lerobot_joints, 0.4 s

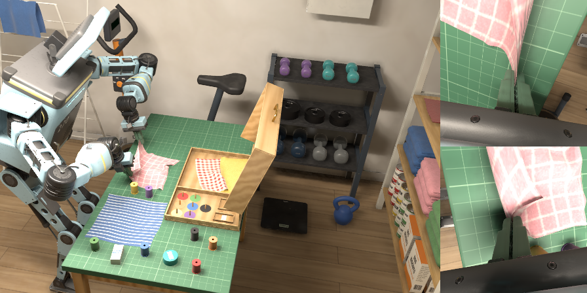R joints 101 45 -97 130 58 -63 -7, 403 -93 46, 24 35 -91, 96 8 28, 1. L joints 108 41 -102 135 -121 84 8, 379 144 52, 27 0 -96, -96 0 -27, 2. Torso joints 426. Base. Camera 1000 -1550 1280, -12 81 -57, 98 17 4
{"right_j1.pos": 100.8, "right_j2.pos": 45.4, "right_j3.pos": -96.6, "right_j4.pos": 130.1, "right_j5.pos": 58.0, "right_j6.pos": -62.7, "right_j7.pos": -7.1, "right_grip.pos": 1, "left_j1.pos": 107.9, "left_j2.pos": 40.8, "left_j3.pos": -102.4, "left_j4.pos": 135.4, "left_j5.pos": -121.1, "left_j6.pos": 84.3, "left_j7.pos": 8.2, "left_grip.pos": 1, "t1.pos": 426.5, "forward.pos": 0.0, "left.pos": 0.0, "turn_left.pos": 0.0}

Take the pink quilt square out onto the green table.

{"right_j1.pos": 99.2, "right_j2.pos": 45.4, "right_j3.pos": -97.5, "right_j4.pos": 130.6, "right_j5.pos": 57.4, "right_j6.pos": -62.5, "right_j7.pos": -7.0, "right_grip.pos": 0, "left_j1.pos": 105.3, "left_j2.pos": 40.7, "left_j3.pos": -103.6, "left_j4.pos": 135.9, "left_j5.pos": -121.4, "left_j6.pos": 83.9, "left_j7.pos": 9.1, "left_grip.pos": 1, "t1.pos": 426.5, "forward.pos": 0.0, "left.pos": 0.0, "turn_left.pos": 0.0}
